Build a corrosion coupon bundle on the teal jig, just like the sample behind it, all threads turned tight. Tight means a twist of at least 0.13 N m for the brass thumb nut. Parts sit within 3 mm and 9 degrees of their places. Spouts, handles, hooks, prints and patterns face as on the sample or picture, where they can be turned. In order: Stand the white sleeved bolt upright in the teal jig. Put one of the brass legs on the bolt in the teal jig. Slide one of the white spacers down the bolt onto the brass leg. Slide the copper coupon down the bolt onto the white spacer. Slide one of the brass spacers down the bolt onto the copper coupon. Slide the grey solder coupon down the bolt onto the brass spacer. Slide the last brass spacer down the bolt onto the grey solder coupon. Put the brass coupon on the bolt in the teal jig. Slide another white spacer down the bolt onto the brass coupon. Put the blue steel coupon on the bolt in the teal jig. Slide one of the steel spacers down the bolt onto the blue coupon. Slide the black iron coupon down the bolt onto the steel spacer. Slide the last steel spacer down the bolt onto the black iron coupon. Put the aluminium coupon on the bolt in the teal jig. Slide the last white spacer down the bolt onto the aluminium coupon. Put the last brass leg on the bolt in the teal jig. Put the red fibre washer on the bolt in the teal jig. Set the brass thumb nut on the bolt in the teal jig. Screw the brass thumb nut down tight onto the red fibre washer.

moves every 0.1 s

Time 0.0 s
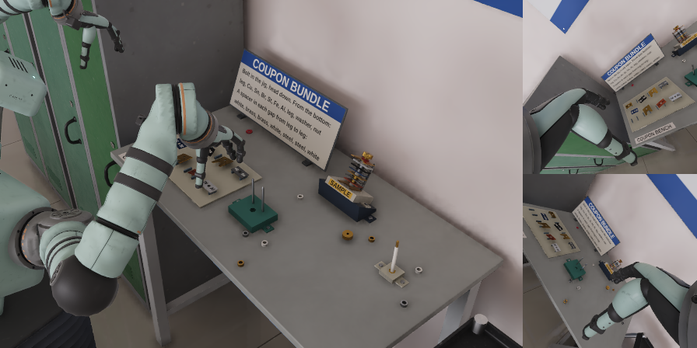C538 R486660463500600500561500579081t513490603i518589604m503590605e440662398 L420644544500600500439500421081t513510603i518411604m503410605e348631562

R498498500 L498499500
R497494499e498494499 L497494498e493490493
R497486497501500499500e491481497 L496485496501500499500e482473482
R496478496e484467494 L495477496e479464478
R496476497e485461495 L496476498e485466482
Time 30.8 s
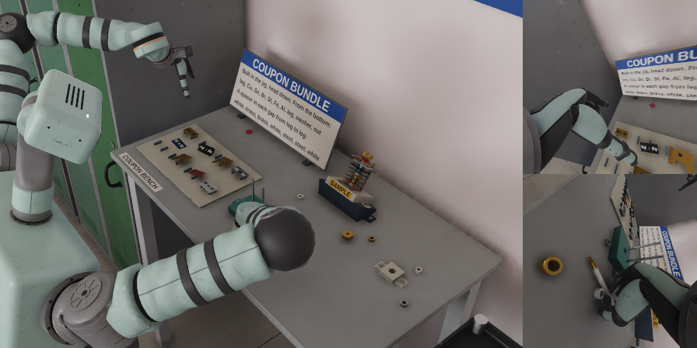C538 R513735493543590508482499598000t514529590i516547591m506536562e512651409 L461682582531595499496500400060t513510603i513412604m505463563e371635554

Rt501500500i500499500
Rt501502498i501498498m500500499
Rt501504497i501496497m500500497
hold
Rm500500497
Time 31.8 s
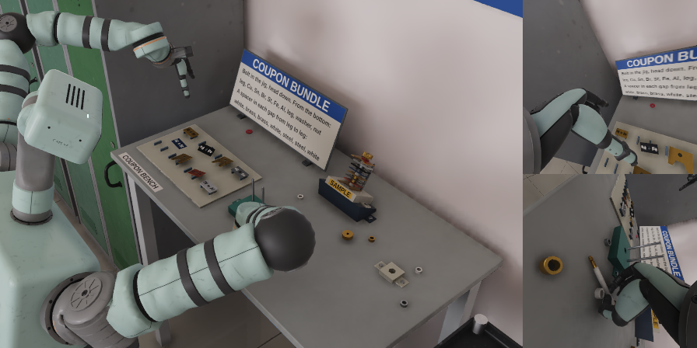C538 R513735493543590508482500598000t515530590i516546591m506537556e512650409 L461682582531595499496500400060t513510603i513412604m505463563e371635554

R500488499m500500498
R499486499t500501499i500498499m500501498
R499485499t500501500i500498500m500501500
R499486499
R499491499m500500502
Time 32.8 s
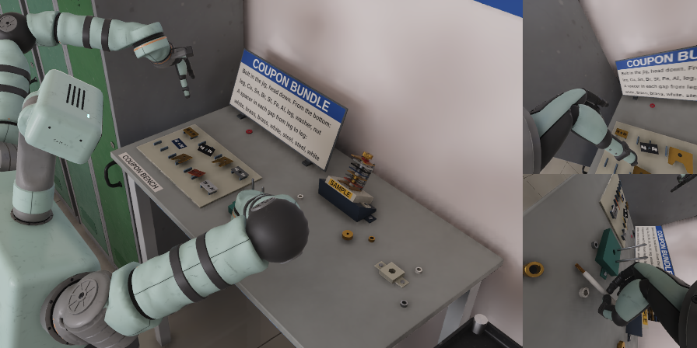C538 R513728492543590506487500599000t515530590i516546592m506537556e509645408 L461682582531595499496500400060t513510603i513412604m505463563e371635553

R500500495500516502500
R500500494500517503500
R500500494500518503500
R500500494501518503500
R501500494501517503500
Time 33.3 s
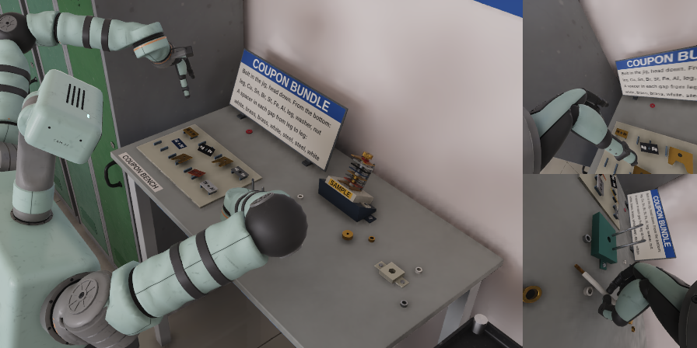C538 R514729489537593493519500598000t515530590i516546592m506537556e509645411 L461682582531595499496500400060t513510603i513412604m505463563e371635553

R501500494501517502500e497498511
R500500494501517502500i501497498m500500501
R500500494501517503500
R500500494501517503500
R501501494501518502500
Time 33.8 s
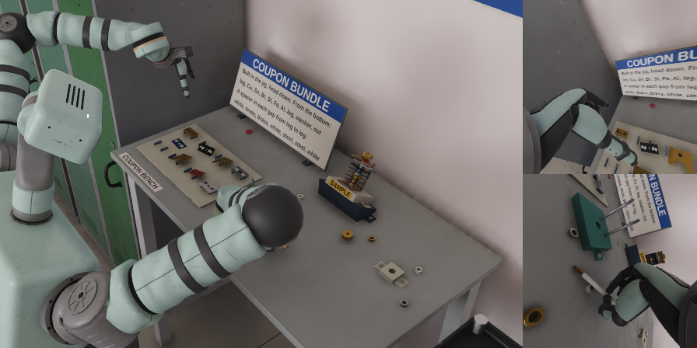C538 R514730486528595484550500587000t515530590i516546591m506537556e508644415 L461682582531595499496500400060t513510603i513412604m505463563e371635553

R501500493502518502500
R501500493502517502500
R501502494501514502500
R500503496501510501500
R500504498
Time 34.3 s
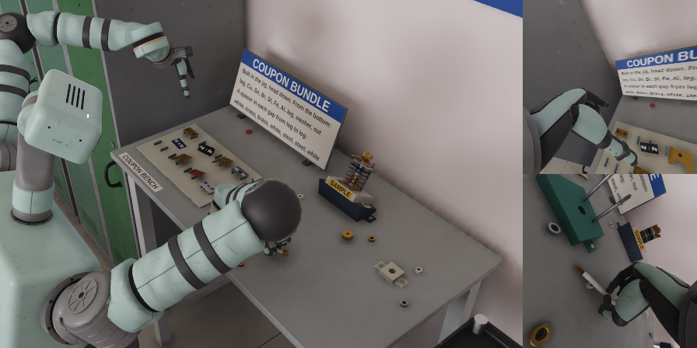C538 R514732483519596480572500569000t515530590i516546591m506537557e507644418 L461682582531595499496500400060t513510603i513412604m505463563e371635553

R500504499500501500500
R499504499
R499504499
hold
hold
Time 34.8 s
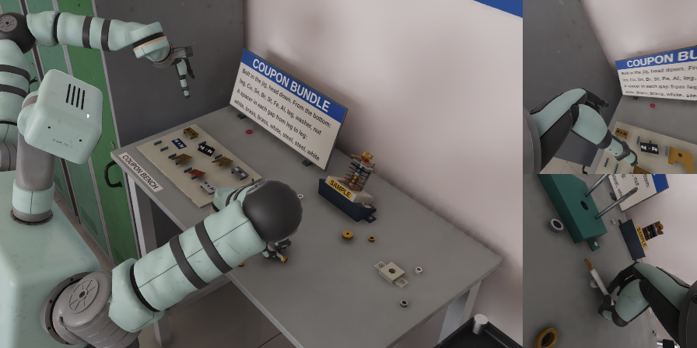C538 R514734483519596480573500568000t514530590i516546591m506537557e508646419 L461682582531595499496500400060t513510603i513412604m505463563e371635553

Rt500503499
R500500499t500502500i500498500
Rt500501500i500499500
Rt500499500i500501500
R500500498t500498500i500502500
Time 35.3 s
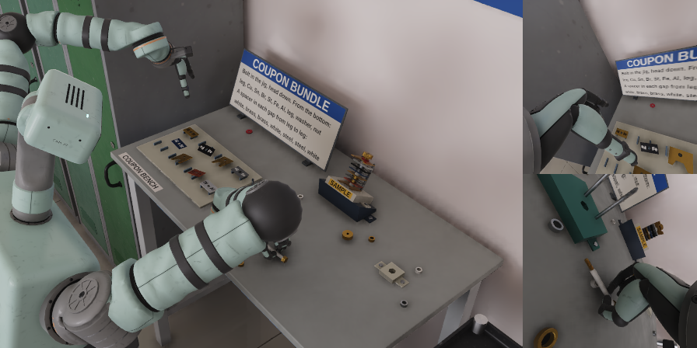C538 R514734483519596480573500568000t514529590i516546591m506537557e508646419 L460682582531595499496500400060t513510603i513412604m505463563e371635554

Rt500497500i500503500
Ri500503500
R499499499t500496500i499504500
Rt500498500i499505500m500500503
Rm500499504
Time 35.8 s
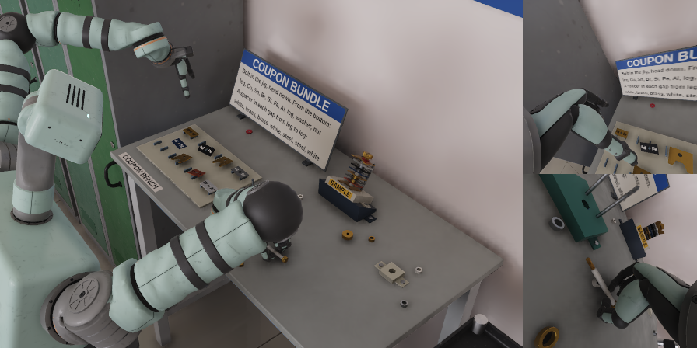C538 R514735483519596479573500568006t514525590i515551591m506537557e508646420 L461682582531595499496500400060t513510603i513412604m505463563e371635553

Rm500499504
Rm500500503
hold
hold
hold
R500493499
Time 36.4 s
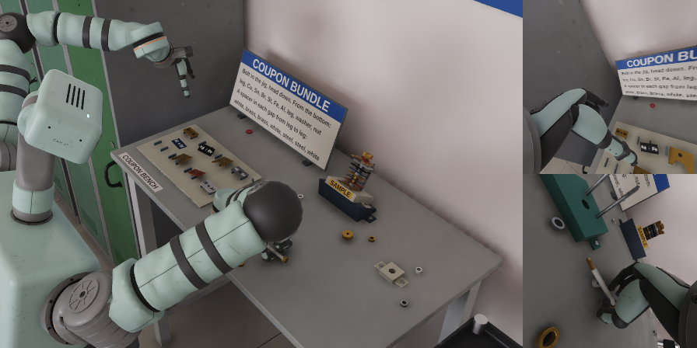C538 R514734483519596479573500568007t514525590i515553591m506537562e508646420 L461682582531595499496500400060t513510603i513412604m505463563e371635553

R500488500500500501500
R499485501499500505500
R498485503498499509500
R498489506497499514500
R499494507497500517500
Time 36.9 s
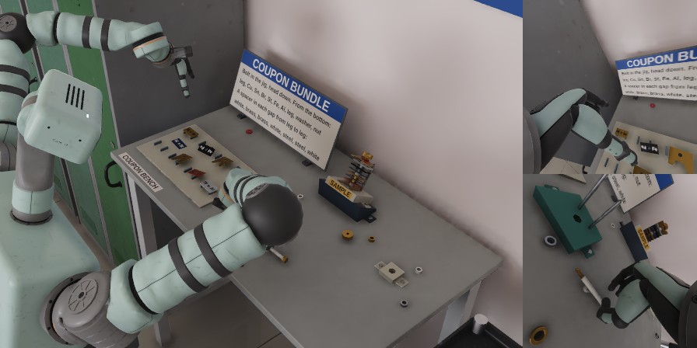C538 R513728485503597476571515569007t514525590i515553591m506537562e508644416 L460682582531595499496500400060t513510603i513412604m505463563e371635553

R499496508497500517500
R498496508496501517500
R498496508496501517500
R498497507496501517500
R498497506496502516500
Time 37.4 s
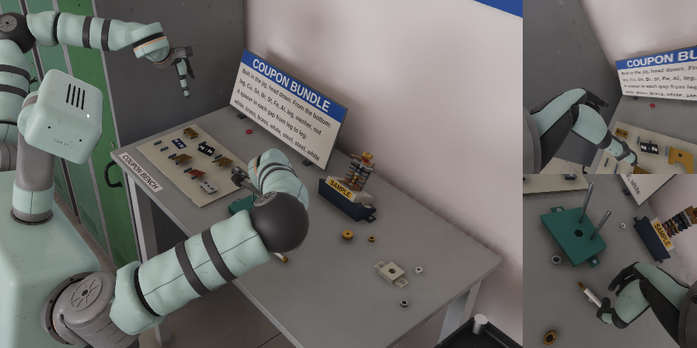C538 R512727490472591469563542565007t514525590i515553591m506537562e510650417 L461682582531595499496500400060t513510603i513412604m505463563e370635554

R498497506496502513500
R498498503498501508500
hold
hold
hold
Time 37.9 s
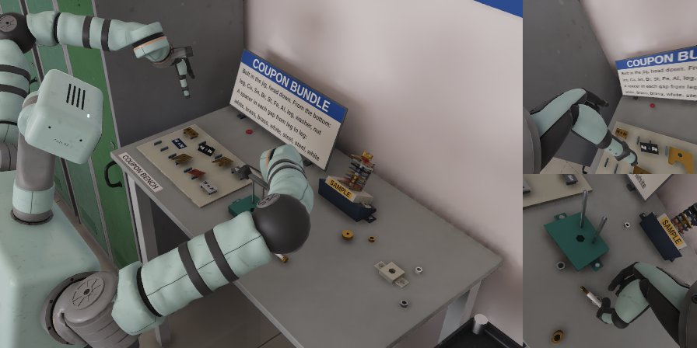C538 R511727491463587467559550563007t514525590i515553591m506537562e511652420 L461682582531595499496500400060t513510603i513412604m505463563e370635553

R500499499
R496502499500499499500
R490507500501498498500
R487511499502497498500
R489512497502498498500
